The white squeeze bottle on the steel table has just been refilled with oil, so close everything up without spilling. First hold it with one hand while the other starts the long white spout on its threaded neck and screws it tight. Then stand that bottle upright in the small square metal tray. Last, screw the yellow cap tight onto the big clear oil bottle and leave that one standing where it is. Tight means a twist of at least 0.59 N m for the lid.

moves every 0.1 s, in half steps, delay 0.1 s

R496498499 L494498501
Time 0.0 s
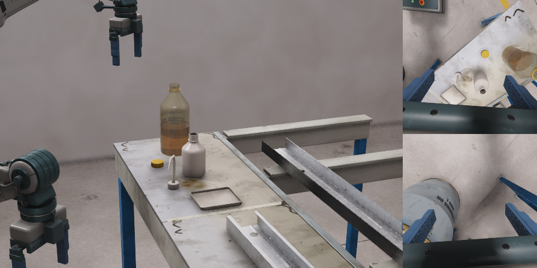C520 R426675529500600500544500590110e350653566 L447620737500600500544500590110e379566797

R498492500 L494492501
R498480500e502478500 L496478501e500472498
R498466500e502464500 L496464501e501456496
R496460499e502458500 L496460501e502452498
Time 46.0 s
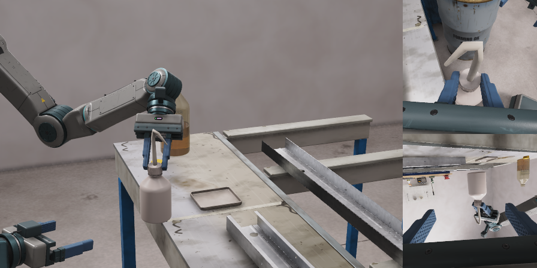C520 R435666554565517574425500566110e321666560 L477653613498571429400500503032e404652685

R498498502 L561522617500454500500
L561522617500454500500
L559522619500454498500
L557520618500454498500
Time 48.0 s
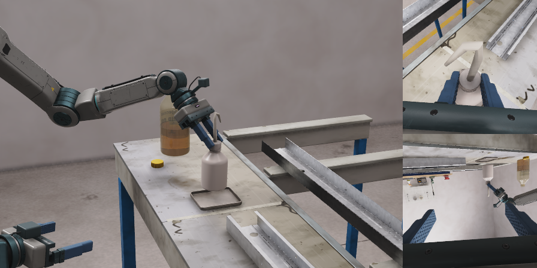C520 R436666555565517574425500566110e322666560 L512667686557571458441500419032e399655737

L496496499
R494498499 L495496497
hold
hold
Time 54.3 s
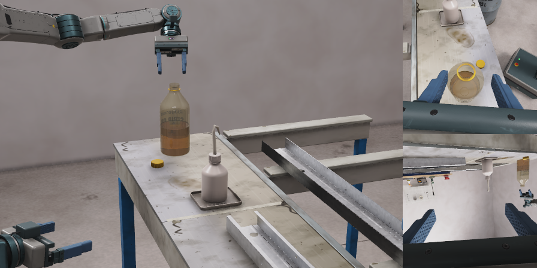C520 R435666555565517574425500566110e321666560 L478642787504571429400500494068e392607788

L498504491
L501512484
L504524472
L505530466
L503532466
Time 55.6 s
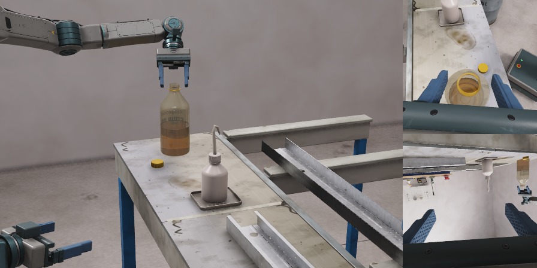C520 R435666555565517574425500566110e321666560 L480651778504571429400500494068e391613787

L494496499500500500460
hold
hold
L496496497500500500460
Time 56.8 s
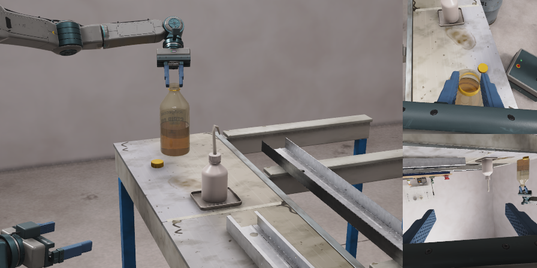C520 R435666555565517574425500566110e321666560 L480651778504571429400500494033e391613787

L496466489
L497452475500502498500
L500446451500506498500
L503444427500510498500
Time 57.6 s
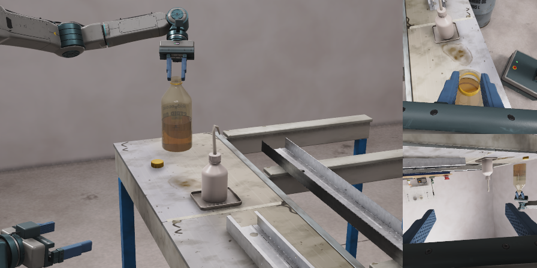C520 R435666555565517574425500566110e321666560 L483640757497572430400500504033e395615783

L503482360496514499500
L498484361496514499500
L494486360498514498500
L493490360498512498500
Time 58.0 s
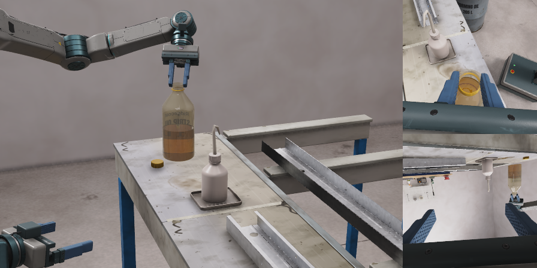C520 R435666555565517574425500566110e321666560 L484639733491571430401499512033e401624773

L491492357498512500500
L489494359498510500500
L489496359498510500500
L489496359496508499500
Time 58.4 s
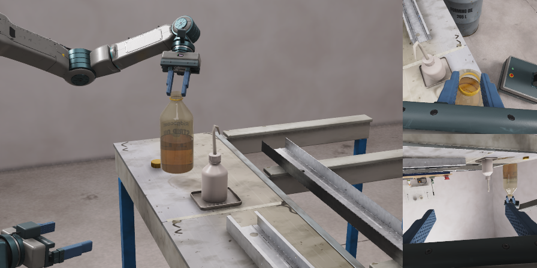C520 R435666555565517574425500566110e321666560 L483639709487572432402500519033e406632759

L486496360496508499500
L484496360496508499500
L482498359
L482498359496506499500
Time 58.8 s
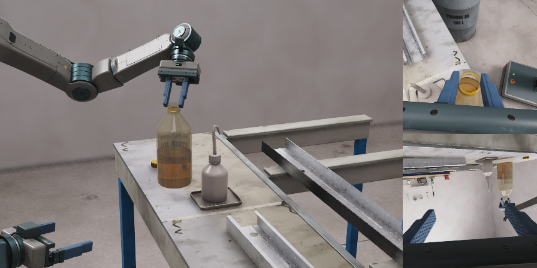C520 R435666555565517574425500566110e321666560 L482640685484571432403500523033e410640742

L482498359
L482498361498506500500
L482500361498506500500
L480500361498506502500
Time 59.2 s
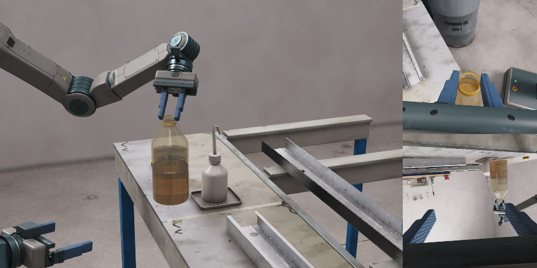C520 R435666555565517574425500566110e321666560 L479642661482571432403500526033e412645722

L478498361498506502500
L474498362498508502500
L469496363498510500500
L467496362498512500500
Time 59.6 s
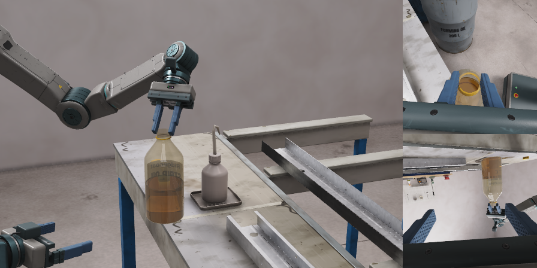C520 R435666554565517574425500566110e321666560 L476643637478571433405500531033e412646702

L463494364498512500500
L458492367498514502500
L454492370498516502500
L449490371498520502500
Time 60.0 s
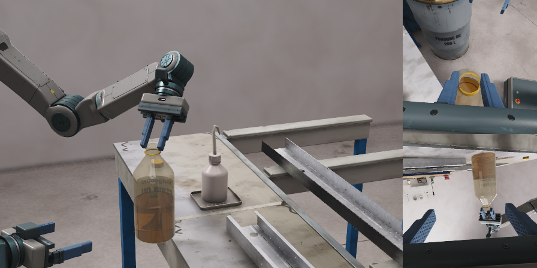C520 R435666554565517574425500566110e321666560 L470643613473571435408500538033e410644682

L445490372498520500500
L441490373498522500500
L436490376500522500500
L433490382500522500500
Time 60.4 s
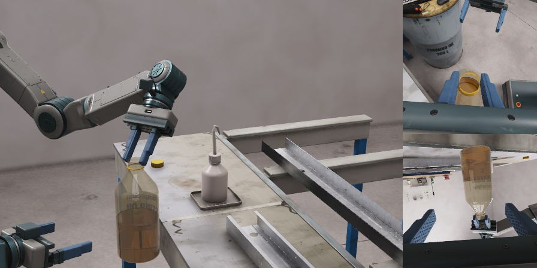C520 R435666554565517574425500566110e321666560 L461643591465571439413500550033e406638665

L435488392500520500500
L442488408498518502500
L455488431498514502500
L468490457498510500500
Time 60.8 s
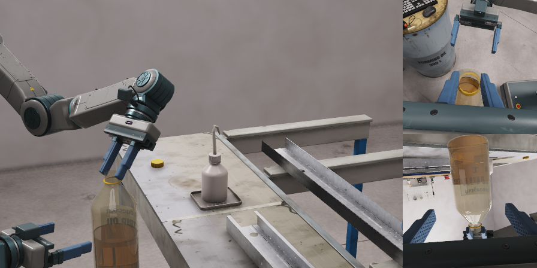C520 R435666554565517574425500566110e321666560 L451643573458570443420500559033e402632653

L482492480
hold
L497494504500500502500
hold
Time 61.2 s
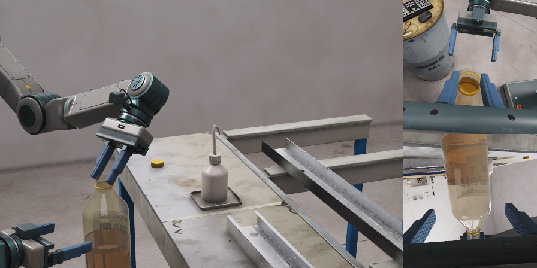C520 R435666554565517574425500566110e321666560 L449643570457571444421501561033e401631650

hold
hold
hold
hold
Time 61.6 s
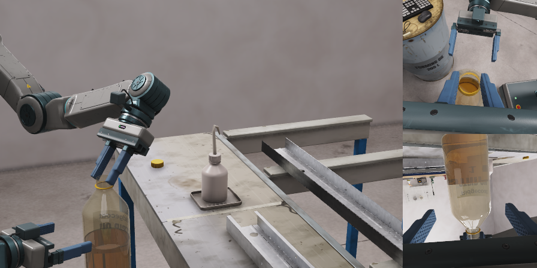C520 R435666554565517574425500566110e321666560 L450643570457571444421500561033e401630651

L496492507500500500500
L498490510
L498490510
hold
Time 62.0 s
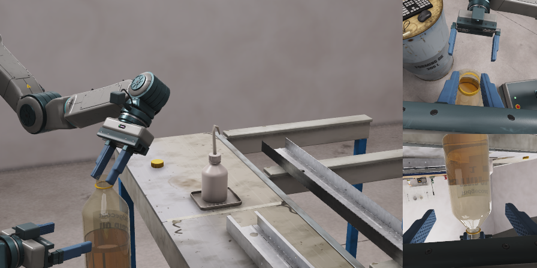C520 R435666554565517574425500566110e321666560 L450642571457571444421500561033e401631651

hold
hold
R505496513
R517496526
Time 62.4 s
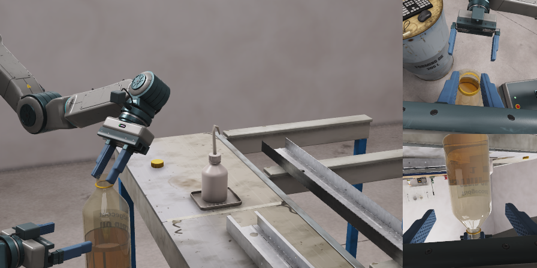C520 R435666554565517574425500566110e321666560 L450642571457571444421500561033e402631651

R535494548
R548494563
R556492573
R556492573
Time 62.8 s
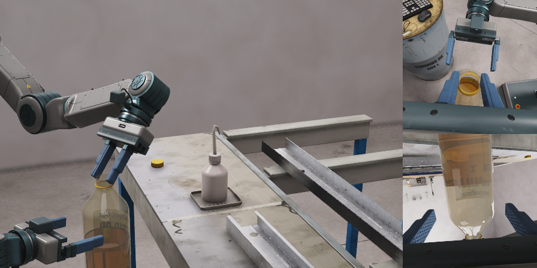C520 R443666563565517574425500566110e327666566 L450642571457571444421500561033e401631651

R550494566
R542496556
R530496541
R521494529
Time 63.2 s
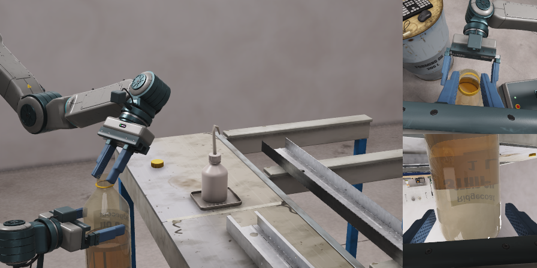C520 R451666573565517574425500566110e334664573 L450642571457571444421500561033e401631651

R509496516
R502496511
hold
R497496504500500500460
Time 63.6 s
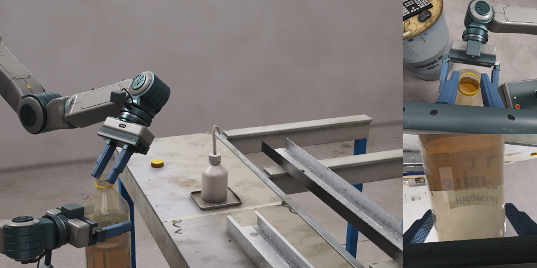C520 R453666575565517574425500566110e335664574 L450642571457571444421500561033e401631651

R498496502500500500460
R498496502500500500460
hold
R495496503498500500460
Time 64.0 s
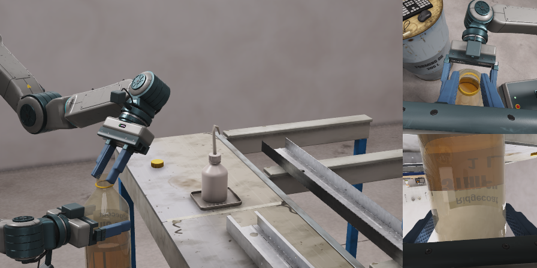C520 R453666575565517574425500566097e335664574 L450642571457571444421500561033e401631651

R495496503498500500490
R495496503500500500490
R495496503500500500490
hold
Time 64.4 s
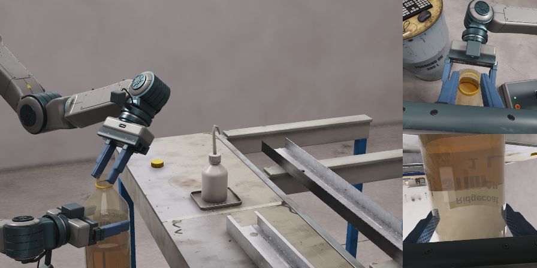C520 R453666575565517574425499566097e335664574 L450642571457571444421500561033e402631651

hold
hold
hold
hold
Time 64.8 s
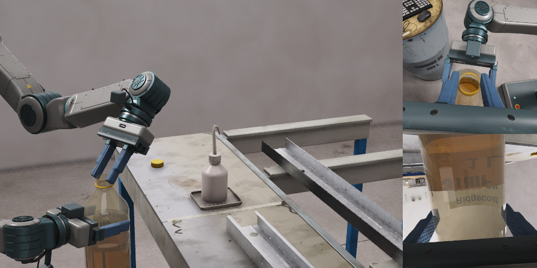C520 R453666575565517574425499566097e335664574 L450642571456571444421499561033e402631651

L497496504500500498535
hold
hold
hold
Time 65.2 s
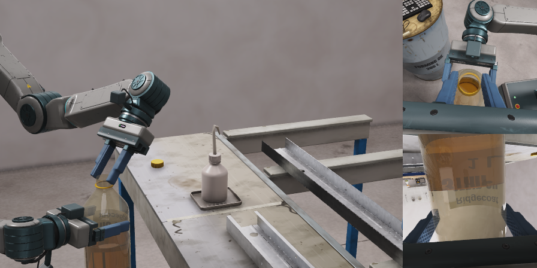C520 R453667575565518574425499566097e335664574 L450642571457571444421500561058e402630651

hold
hold
L495496505
L498486508
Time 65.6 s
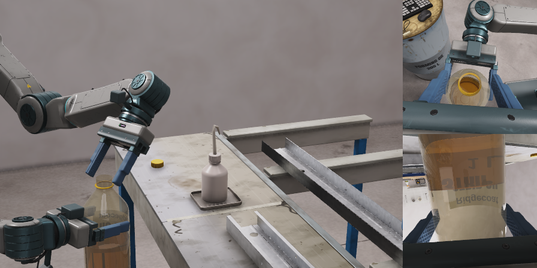C520 R453666575565518574425499566097e335664574 L450642571457571444421500561068e401630651

R497492504 L501474513
L511462525498498500500
L518458541496496501500
L525476565494490501500
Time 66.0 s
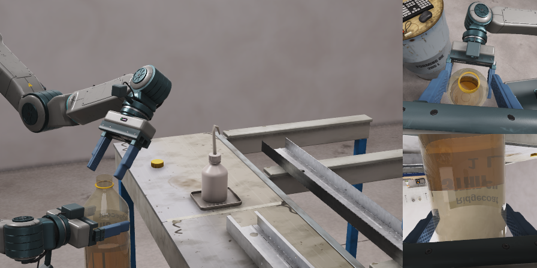C520 R453666575565517574425499566097e335664574 L451638573457571444421500561068e402630651

L529500586491484502500
L530528602491478502500
L528542612491476502500
R497492504500508498500 L524548619491474502500
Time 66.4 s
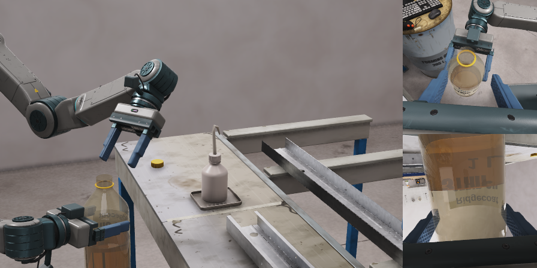C520 R453666575565518574425500566097e335664574 L457640589464567436414502551068e404640664

R498492502500514498500 L520548621491476502500
R498494500500524500500 L515548624493476503500
R498492500500530500500 L513546623493476503500
R498494500500534500500 L511546625494476501500
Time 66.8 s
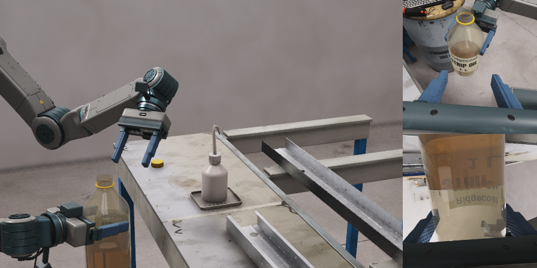C520 R453666574573518565433500575097e331667578 L461649610473564428407503537068e401654684

R498492500500534498500 L509544624494476501500
R498492500500534498500 L508544626496476501500
R498492498502534498500 L506544626498476502500
R496494497502536498500 L506544626498476502500
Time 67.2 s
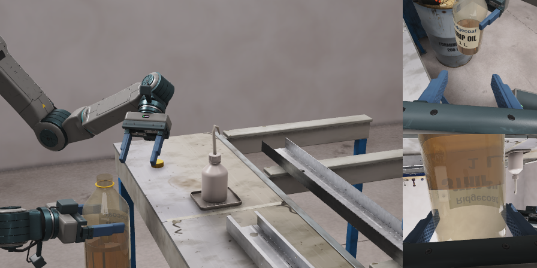C520 R454666574585518549450500587097e325672585 L463657631484562423403503523068e397662707

R496494497502536498500 L504542626498476502500
R496494497500536498500 L502540625498476502500
R496492497500534500500 L502540627498476502500
R498492498500530498500 L500540627498476502500
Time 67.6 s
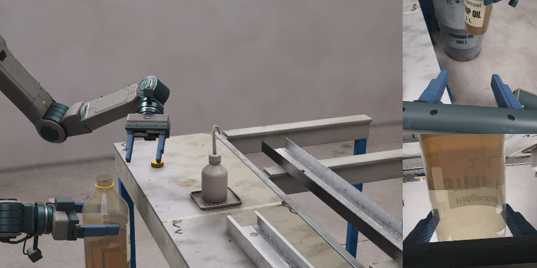C520 R454666574594518530470500595097e321675595 L465665653494561421400502509068e390664732

R496492497502524498500 L500540629500476502500
L500540629500474502500
L500538627502474502500
R496494499500502500500 L498538626502474502500
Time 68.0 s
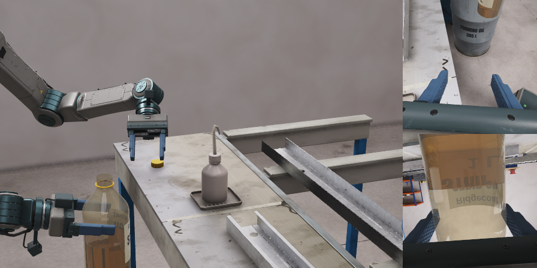C520 R454666573596517520480500598097e320676600 L465673675505560420400501494068e382658757

R496494499 L498536626502474502500
L497538630502474502500
L497538632504472503500
L495538632504472503500
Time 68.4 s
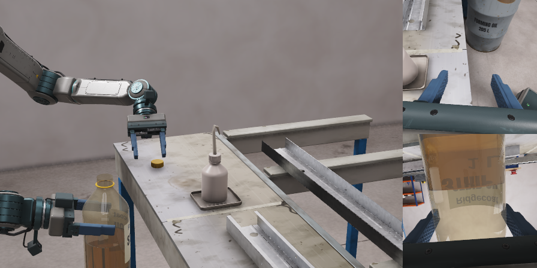C520 R454666573596518520480500598097e320676600 L466680697517561423402499478068e374646778

L495538632505470503500
L495536632505470503500
L495536632507470504500
L495536632508468502500
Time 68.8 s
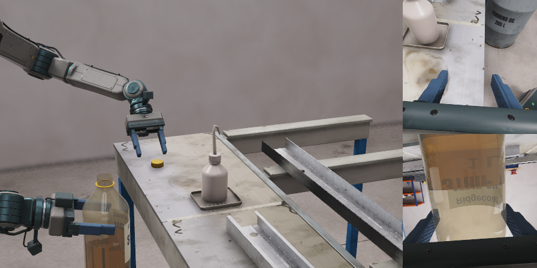C520 R454666573596518520480500598097e320676600 L465687720528564429408498461068e368629793

L495536632510468502500
L495536630509468504500
L495532622511468504500
L494526599509474504500
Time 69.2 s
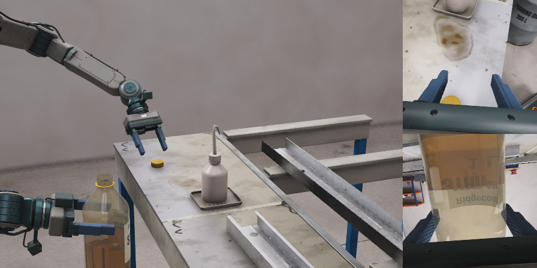C520 R454666573596518520480500598097e321676600 L465694742540568439417499445068e367613800

L494516570508480502500
L494506540
hold
hold
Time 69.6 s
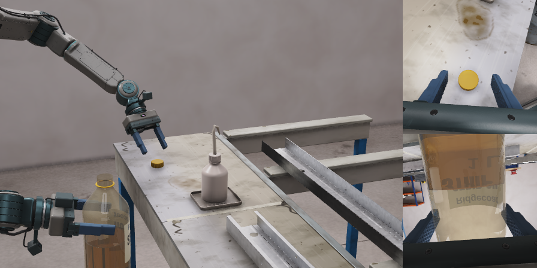C520 R454666573596518519480500598097e321676600 L465697751544571445422500438068e367608802

hold
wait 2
R494492499 L492494498
R494490499 L493494496
hold
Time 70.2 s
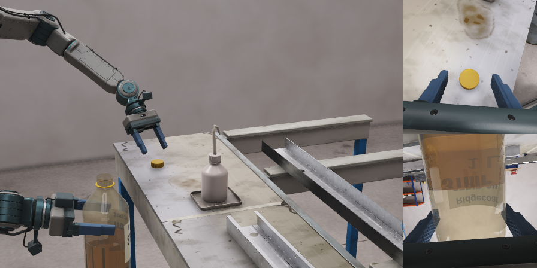C520 R454666573596518520480500598097e320676600 L465697751544571445422500438068e367607802

L492494498
hold
hold
hold
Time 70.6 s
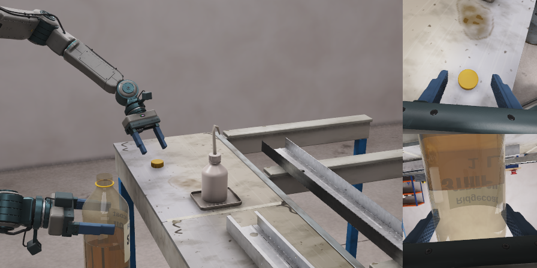C520 R454666573596518519480500598097e320676600 L465696751544571445422500438068e368607802

L498508498
L503522495
L506538489
L509544488
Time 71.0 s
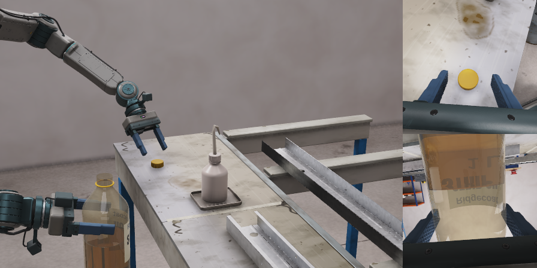C520 R454666573596518519480500598097e321676600 L466699750544571445422500438068e365616800

L507538487
L504528491
hold
L496504497
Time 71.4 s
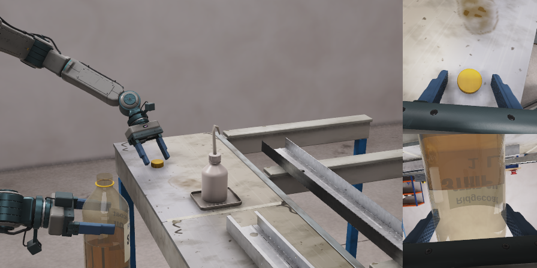C520 R454666573596518519480500598097e321676600 L467706748544571445422500438068e363626796

hold
L496496499500500500460
L496494501500500500460
L496494501500500500460
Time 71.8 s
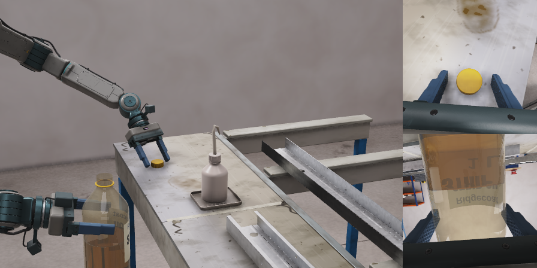C520 R454666573596518519480500598097e320676600 L467707748544571445422500438068e363628795

hold
L496496499
L496496499500500500460
L496496499500500500490
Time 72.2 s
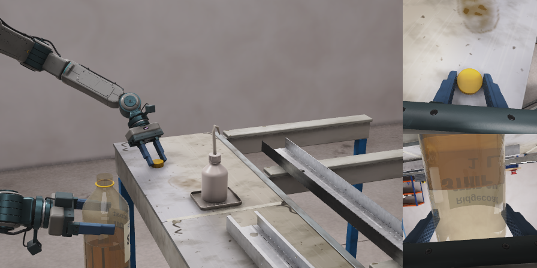C520 R454666573596518519480500598097e320676600 L467706748544571445422500438038e363628795

L496496501500500500490
L496496501500500498490
hold
hold
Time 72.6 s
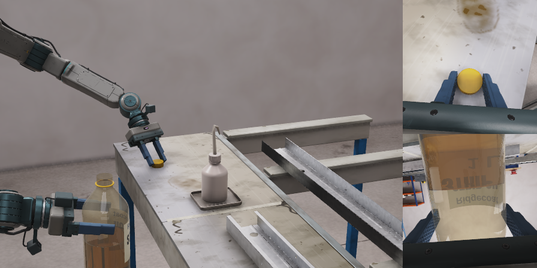C520 R454666573596518519480500598097e320676600 L467706748544571445422500438038e363628796

hold
L496496499
hold
hold
hold
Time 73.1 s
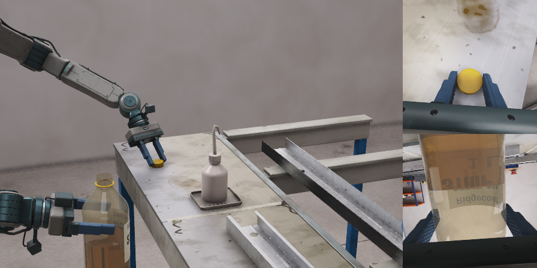C520 R454666573596518519480500598097e321676600 L467706748544571445422500438038e363628796

hold
hold
L498498500
hold
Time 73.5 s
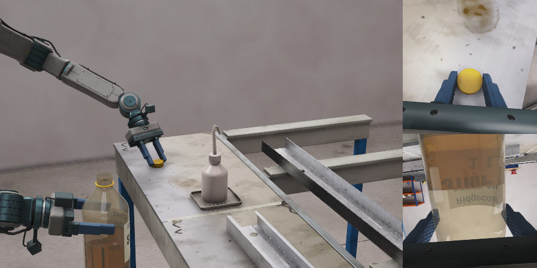C520 R454666573596518520480500598097e321676600 L467706748544571445422500438038e363628795

hold
hold
L498486500
L497472495500500500500
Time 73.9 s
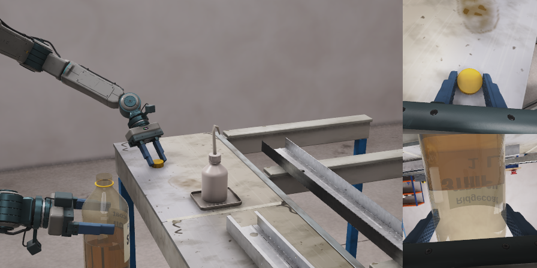C520 R454666573596518519480500598097e321676600 L467706748544571445422500438038e363628795

L498452479500504500500
L494438458500508500500
L495436425498514500500
L495440397498520500500
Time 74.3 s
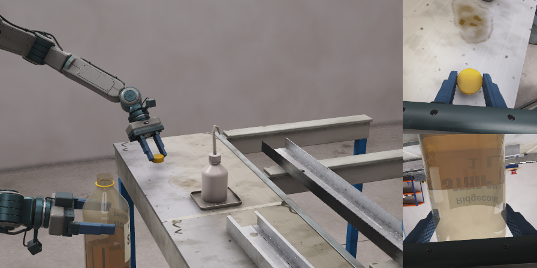C520 R454666573596518519480500598097e321676600 L468698742542571443420500441038e365621798

L496446374496524499500
L495448366498524500500
L494450364498524500500
L491450365498522500500
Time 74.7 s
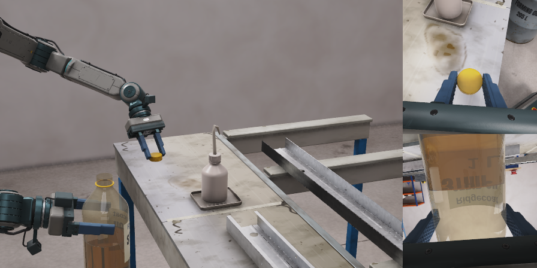C520 R454666573596518519480500598097e321676600 L467690720533570437412499452038e368632791

L489450365500522500500
L487448365500520500500
L487448365500518498500
L487446367500516498500
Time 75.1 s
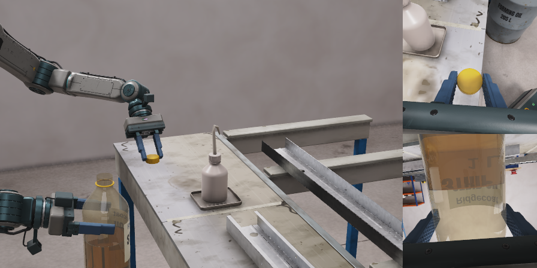C520 R454666573596518519480500598097e320676600 L466682697525570433407499463038e372647777

L485446366500516498500
L485446368500516500500
L483446368500516500500
L483444368500514500500
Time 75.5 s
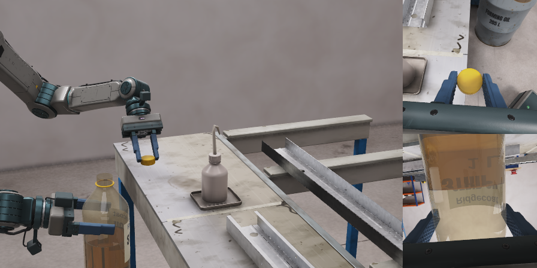C520 R454666573596518519480500598097e320676600 L465674674519570431404499472038e379660756

L481444367500514498500
L480442369500514498500
L480442369500514500500
L480440371500512500500
